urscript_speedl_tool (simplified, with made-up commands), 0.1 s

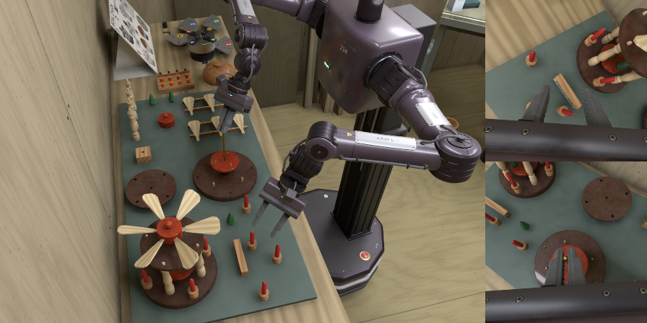R -62 890 990, -36 82 -45, -78 0 63, 5. L 56 930 654, -46 82 -34, -85 -29 44, 44. Base. Camera 1127, 0 72 69, 100 0 0

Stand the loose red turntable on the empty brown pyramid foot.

right: speedl(in_tool([0.000, 0.000, 0.000, 0.00, 0.00, 0.00]), a=5)
right: rq_move(255)
left: speedl(in_tool([0.000, 0.000, 0.000, 0.00, 0.00, 0.00]), a=5)
left: rq_move(152)
set_base([0.000, 0.000, 0.00])
